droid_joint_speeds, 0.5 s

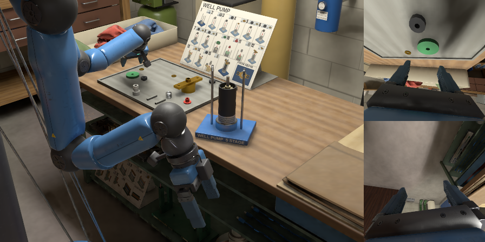R joints 54 -7 133 2 -105 -5, 293 -495 134, 24 -27 -93, 75 66 0, 94. L joints 22 21 79 -38 -82 64, 534 545 77, 3 67 -74, -100 5 0, 70. Torso joints 686. Base. Camera -105 -1170 794, 40 78 -49, 89 -46 -2

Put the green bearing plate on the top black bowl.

[0.00, 0.00, 0.00, 0.00, 0.00, 0.00, 0.00, 0.00, -0.01, -0.07, -0.01, 0.06, 0.05, 0.26, 0.000, 0.000, 0.000, 0.000]
